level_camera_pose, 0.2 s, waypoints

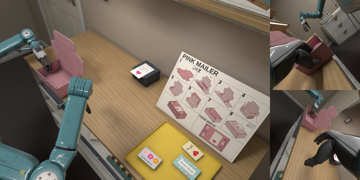R -205 657 574, 10 99 7, -35 -3 94, 77, tips 15 1 125, 21 93 126, 4 93 125. L -510 770 930, 27 92 -28, -64 39 66, 4, tips 16 -40 122, 22 -58 125, 4 -59 124. Base. Camera 1630, 0 71 70, 100 0 0
R449664394510599507465497594077t500500500i500500500m500500500 L372693483527592472436539566004t500500500i500500500m500500500 B500500500

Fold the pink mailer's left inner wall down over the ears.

R458663381509599505477498597078i500501500 L370692488527592472436539566000t503474487i498520491m501510495 B501500500
